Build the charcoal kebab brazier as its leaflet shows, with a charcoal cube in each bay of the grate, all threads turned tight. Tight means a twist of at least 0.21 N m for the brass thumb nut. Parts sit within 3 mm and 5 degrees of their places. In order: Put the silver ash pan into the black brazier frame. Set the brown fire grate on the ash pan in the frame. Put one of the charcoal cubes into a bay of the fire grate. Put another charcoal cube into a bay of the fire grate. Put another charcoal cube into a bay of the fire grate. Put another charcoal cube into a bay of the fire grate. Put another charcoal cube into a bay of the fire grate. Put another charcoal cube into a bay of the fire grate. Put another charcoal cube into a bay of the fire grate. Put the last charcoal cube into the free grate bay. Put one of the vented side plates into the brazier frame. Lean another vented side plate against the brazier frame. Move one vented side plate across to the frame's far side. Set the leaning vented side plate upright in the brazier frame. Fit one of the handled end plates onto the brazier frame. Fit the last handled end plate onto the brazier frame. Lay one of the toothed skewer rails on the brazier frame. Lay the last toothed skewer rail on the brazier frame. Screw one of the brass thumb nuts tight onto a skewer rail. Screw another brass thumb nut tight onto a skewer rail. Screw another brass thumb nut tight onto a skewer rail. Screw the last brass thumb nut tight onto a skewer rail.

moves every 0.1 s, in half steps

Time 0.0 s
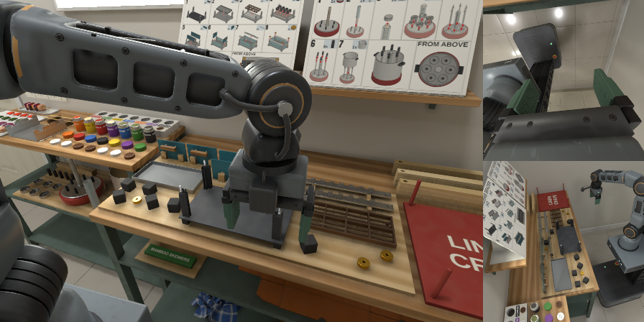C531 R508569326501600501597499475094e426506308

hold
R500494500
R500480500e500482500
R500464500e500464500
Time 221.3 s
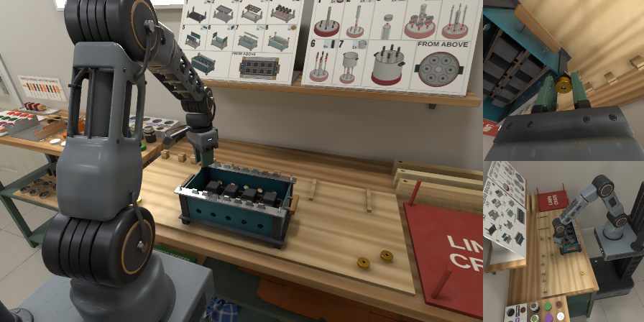C531 R467603427500600501439499579027e454503359

R500500500500592500500
R500500500500608500500
R500500500500610502500
R500500500500610502500
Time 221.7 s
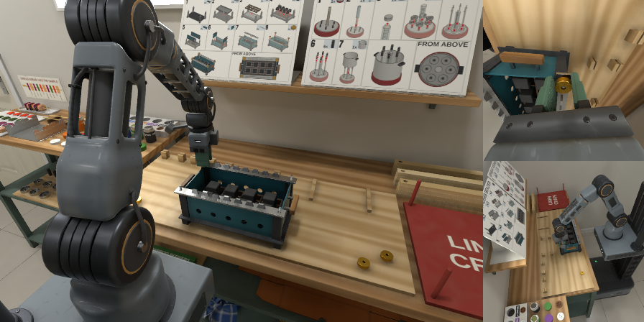C531 R467603427500600501518499598027e454503359

R500500500500610500500
R500500500500610500500
R500500500500610500500
R500500500500612500500
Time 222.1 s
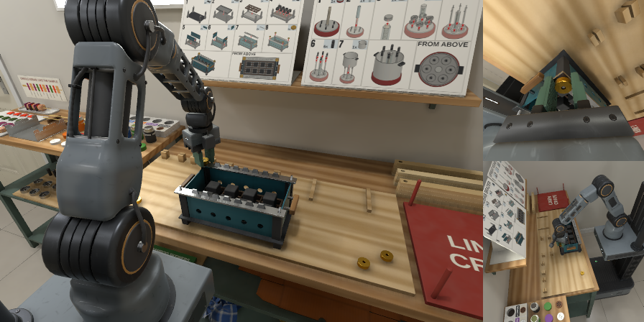C531 R467603427500600501583499555027e454503359

R500500500500610500500
R500500500500610500500
R500500500500610500500
R500500500502610500500
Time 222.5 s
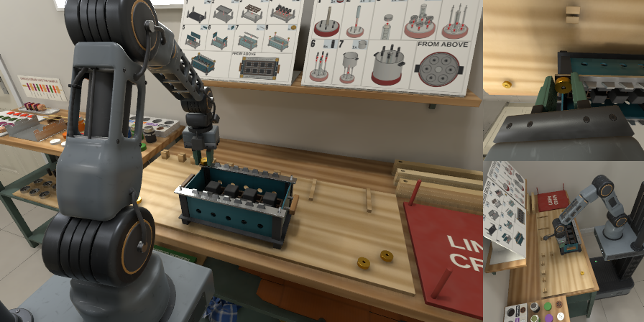C531 R467603427500600501597500477027e454503359

R500500500502606500500
R500500500500584500500
R500500500500558500500
R500500500500544500500
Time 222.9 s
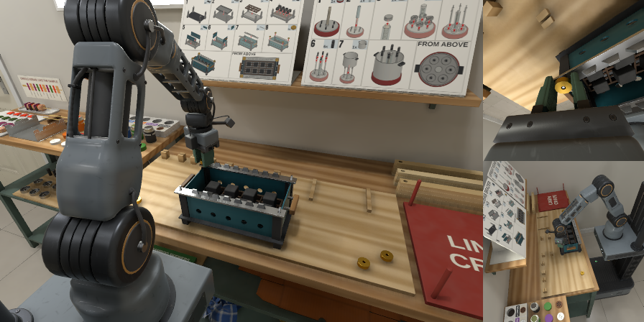C531 R467603427501600501571501429027e454503359

R500500500500542502500
R500500500500542502500
R500500500500542500500
R500500500500542500500
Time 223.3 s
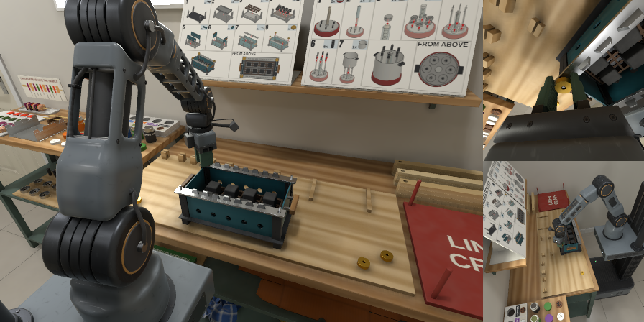C531 R467603427500600501549501413026e454503359

R500500500500542500500
R500500500500542500500
R500500500500542500500
R500500500500544500500
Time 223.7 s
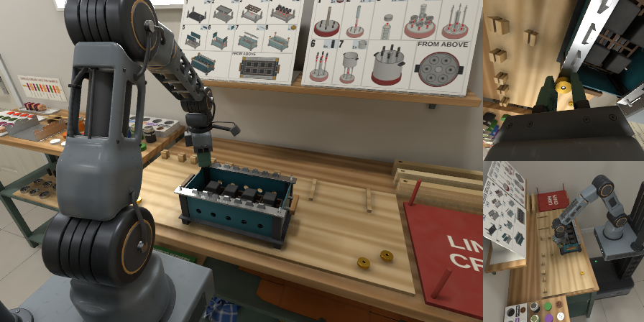C531 R467603427500600501517501401026e454503359

R500500500500542500500
R500500500500494500500
hold
hold
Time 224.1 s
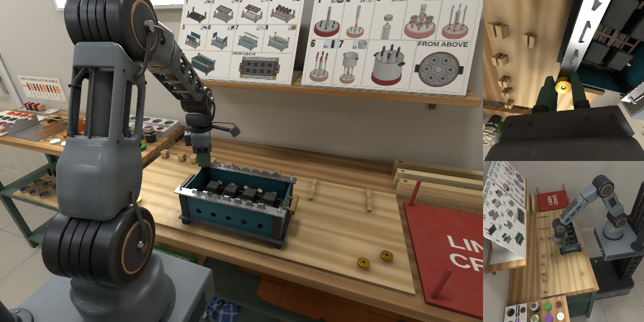C531 R467603427500600501514501401026e454503359

hold
hold
R500500500500498500519
hold
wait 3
